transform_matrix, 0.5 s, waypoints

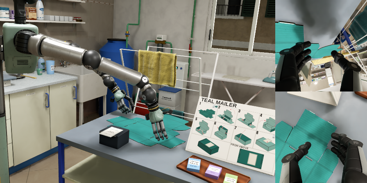R 712 -594 55, 33 -18 -93, -57 -82 -5, 56, tips 0 -38 145, 23 36 146, 0 36 146, -23 36 146. L 718 -141 61, 53 -42 -74, 78 57 24, 56, tips 0 37 145, 23 -36 147, 0 -36 147, -23 -36 147. Base. Camera -34 -1772 639, 43 87 -25, 90 -43 5
right matrix: 0.750 -0.571 0.332 0.712 -0.545 -0.819 -0.177 -0.594 0.373 -0.048 -0.926 0.055; gripper: 0.056; thumb: 0.000 -0.038 0.145; index: 0.023 0.036 0.146; middle: 0.000 0.036 0.146; ring: -0.023 0.036 0.146
left matrix: -0.321 0.785 0.530 0.718 0.708 0.570 -0.416 -0.141 -0.629 0.242 -0.739 0.061; gripper: 0.056; thumb: 0.000 0.037 0.145; index: 0.023 -0.036 0.147; middle: 0.000 -0.036 0.147; ring: -0.023 -0.036 0.147
base: 0.000 0.000 0.000

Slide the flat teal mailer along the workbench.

right matrix: 0.745 -0.579 0.330 0.716 -0.553 -0.814 -0.180 -0.588 0.372 -0.048 -0.927 0.030
left matrix: -0.465 0.762 0.452 0.732 0.638 0.642 -0.425 -0.137 -0.614 0.090 -0.784 0.033; thumb: 0.000 0.038 0.145
